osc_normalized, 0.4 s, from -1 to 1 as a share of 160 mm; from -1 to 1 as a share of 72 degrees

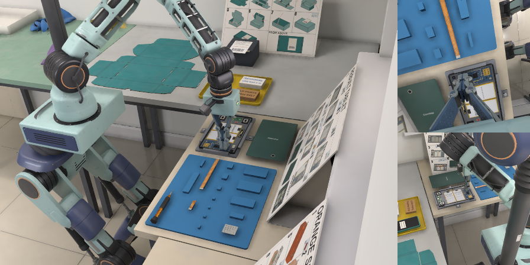R 481 99 812, 0 0 -100, -100 -1 0, 0. Base. Camera 889 -959 1642, -35 75 -57, 93 37 -8

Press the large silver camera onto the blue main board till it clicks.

[0.000, -0.002, -0.036, 0.000, 0.000, 0.000, 1.00, 0.000, 0.000, 0.000]
